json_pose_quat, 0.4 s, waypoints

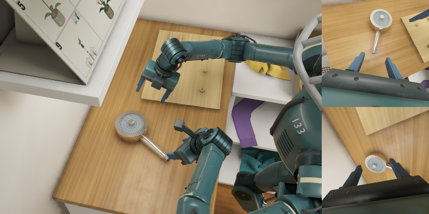R 554 -98 144, 32 10 -94, -94 -1 -33, 80. L 407 71 132, 53 -25 -81, -43 -90 0, 60. Base. Camera 283 620 1077, 19 -58 -80, -95 -31 0
{"right": {"position": [0.554, -0.098, 0.144], "rotation": [0.153, -0.706, 0.687, -0.081], "gripper": 0.080}, "left": {"position": [0.407, 0.071, 0.132], "rotation": [0.067, 0.929, -0.210, 0.298], "gripper": 0.060}, "base": [0.000, 0.000, 0.000]}

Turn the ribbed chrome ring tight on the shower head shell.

{"done": true}
